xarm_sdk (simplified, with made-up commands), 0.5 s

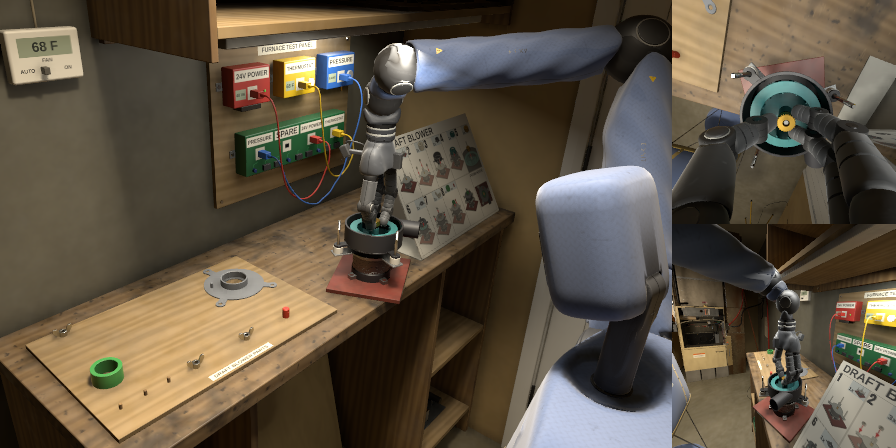R 627 -332 149, 0 0 -100, 26 -97 0, 15, tips 0 -20 177, 15 19 178, -15 17 179. Base. Camera -30 583 654, 58 -70 -42, -76 -65 4
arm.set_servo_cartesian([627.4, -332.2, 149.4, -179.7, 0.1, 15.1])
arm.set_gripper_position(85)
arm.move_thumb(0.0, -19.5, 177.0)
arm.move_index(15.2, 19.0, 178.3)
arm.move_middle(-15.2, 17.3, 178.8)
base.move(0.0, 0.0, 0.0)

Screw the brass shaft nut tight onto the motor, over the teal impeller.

arm.set_servo_cartesian([630.5, -332.5, 148.7, -179.8, 0.3, -40.9])
arm.set_gripper_position(0)
arm.move_thumb(0.0, -6.7, 172.2)
arm.move_index(15.2, 11.0, 175.5)
arm.move_middle(-15.2, 7.0, 174.9)
base.move(-0.1, -0.1, 0.0)
